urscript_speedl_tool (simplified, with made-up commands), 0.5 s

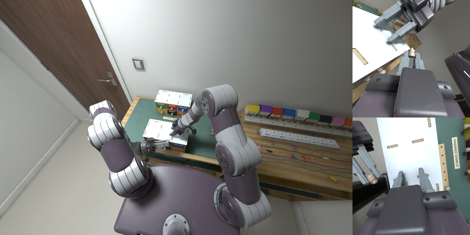R -24 693 394, -50 86 10, 20 1 98, 40. L -58 678 303, 98 5 18, 17 -61 -77, 17. Base. Camera 869, 0 81 59, 100 0 0

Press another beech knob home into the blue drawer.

right: speedl(in_tool([0.000, 0.000, 0.000, 0.00, 0.00, 0.00]), a=5)
right: rq_move(146)
left: speedl(in_tool([-0.126, -0.027, 0.049, 0.18, 0.56, -1.32]), a=5)
left: rq_move(255)
set_base([0.000, 0.000, 0.000])
